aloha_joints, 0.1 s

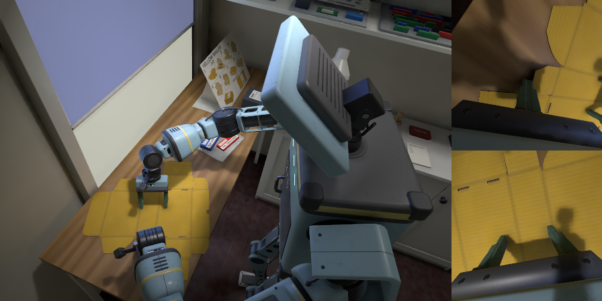R joints 70 14 -76 56 85 -71 -66, 528 -46 17, -8 37 -92, 98 20 0, 80. L joints 74 35 -90 92 62 -64 74, 493 149 20, 23 -14 -96, 19 -96 19, 0. Torso joints 519. Base. Camera 256 494 987, 3 -67 -74, -99 -14 8
[1.285, 0.612, -1.571, 1.602, 1.088, -1.108, 1.291, 0.00, 1.222, 0.237, -1.321, 0.978, 1.481, -1.242, -1.144, 0.73, 0.519, 0.000, 0.000, 0.000]

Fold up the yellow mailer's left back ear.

[1.323, 0.571, -1.581, 1.594, 1.101, -1.128, 1.321, 0.00, 1.210, 0.229, -1.325, 0.955, 1.474, -1.222, -1.161, 0.73, 0.519, 0.000, 0.000, 0.000]
